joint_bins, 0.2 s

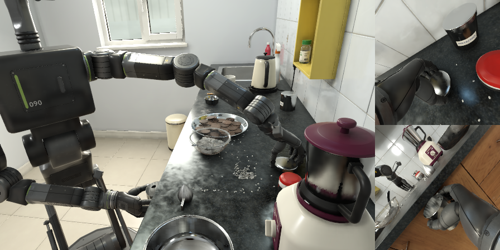R joints 11 1 -58 75 -137 -8 -126, 364 221 854, 3 100 -9, 100 -3 0, 68, tips 15 6 124, 20 88 125, 4 89 125, -12 89 121, -28 89 109. L joints 85 46 -114 39 -105 51 -112, 595 597 929, -1 -2 -100, -50 -87 2, 72, tips 14 -2 124, 22 -89 125, 4 -89 125, -13 -82 121, -28 -84 109. Torso joints 370. Camera 980 -40 1410, -76 50 -42, 57 82 -6

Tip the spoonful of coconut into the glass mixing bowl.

128 128 128 128 128 128 128 141 128 128 128 128 128 128 128 128 128 128 128 128 128 128 128 131 131 125 142 121 134 145 151 128 128 128 128 128 128 128 128 128 128 128 128 128 128 128 128
